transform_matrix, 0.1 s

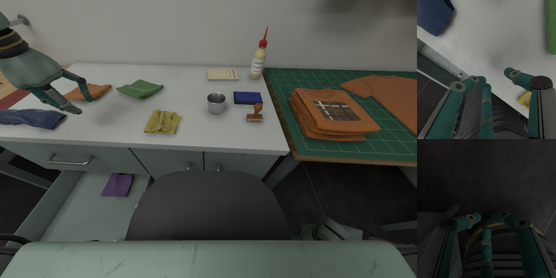R 132 -419 -21, 0 0 -100, -87 50 0, 24, tips 0 -20 147, 18 10 146, -17 10 147. L 415 380 506, 7 -4 -100, 94 -34 8, 26, tips 0 45 147, 8 -5 147, -8 -5 146. Base. Head 0 52. Camera 98 0 764, 62 0 -79, 0 -100 0
right matrix: -0.499 -0.867 0.001 0.132 -0.867 0.499 0.001 -0.419 -0.002 0.000 -1.000 -0.021; gripper: 0.024; thumb: 0.000 -0.020 0.147; index: 0.018 0.010 0.146; middle: -0.017 0.010 0.147
left matrix: 0.339 0.939 0.066 0.415 0.941 -0.336 -0.045 0.380 -0.020 0.078 -0.997 0.506; gripper: 0.026; thumb: 0.000 0.045 0.147; index: 0.008 -0.005 0.147; middle: -0.008 -0.005 0.146
base: 0.000 0.000 0.000
head: -0.002 0.902

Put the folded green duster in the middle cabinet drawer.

right index: 0.018 0.010 0.147
left matrix: 0.355 0.930 0.090 0.470 0.935 -0.353 -0.046 0.364 -0.011 0.101 -0.995 0.509; middle: -0.008 -0.005 0.147
